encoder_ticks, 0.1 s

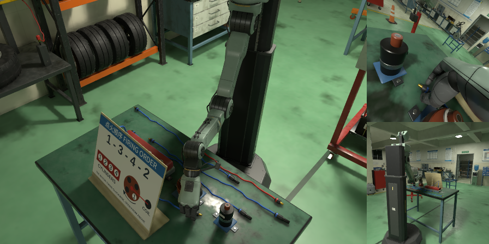R joints -3 33 68 10 -64 -8, 790 91 819, -1 9 -100, 98 19 1, 16, tips 19 31 149, 20 80 150, 8 52 90, -13 48 80. Torso joints 623. Base. Camera 1470 389 1920, -68 -35 -64, -45 90 -1
2017,2425,2816,2161,1316,1960,16,19,31,149,20,80,150,8,52,90,-13,48,80,623,0,0,2048

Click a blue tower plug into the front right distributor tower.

2015,2430,2803,2160,1324,1960,15,20,32,148,20,80,151,7,52,90,-13,48,81,622,0,0,2048
